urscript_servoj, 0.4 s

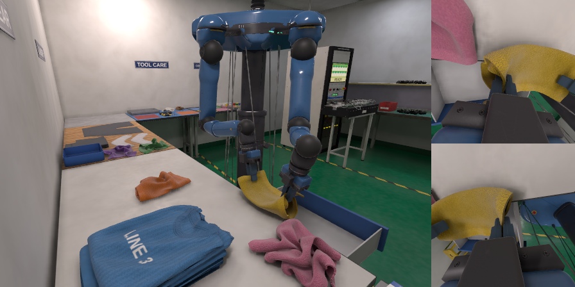R joints -40 -14 117 -1 -87 94, 332 -8 850, 23 16 -96, -77 -57 -28, 8. L joints -9 17 82 12 -110 -42, 485 107 851, -22 -17 -96, -77 -57 28, 10. Torso joints 727. Base. Camera 1220 -73 1278, -95 -11 -29, -11 99 -1
servoj([-0.7063, -0.2470, 2.0406, -0.0238, -1.5133, 1.6433]) # right
rq_move(235) # right
servoj([-0.1535, 0.2944, 1.4255, 0.2173, -1.9120, -0.7282]) # left
rq_move(227) # left
set_torso([0.727])
set_base([0.000, 0.000, 0.0000])

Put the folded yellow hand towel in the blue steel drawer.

servoj([-0.8503, -0.0959, 1.8926, -0.0523, -1.5139, 1.7551]) # right
rq_move(242) # right
servoj([0.0134, 0.2873, 1.4272, 0.1856, -1.9311, -0.8701]) # left
rq_move(240) # left
set_base([0.000, 0.000, 0.0003])
